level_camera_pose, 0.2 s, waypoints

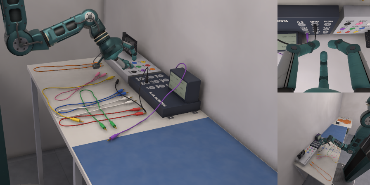R -1 543 1348, 66 63 42, -16 -43 89, 23, tips 0 -20 153, 17 10 152, -17 10 153. Base. Camera 677, 3 45 89, 100 -6 0
R500636587566563542484457589023t500500500i500500500m500500500 B500500500

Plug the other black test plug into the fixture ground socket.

R493635590571551550502429570014t500505500i496498500m505497500
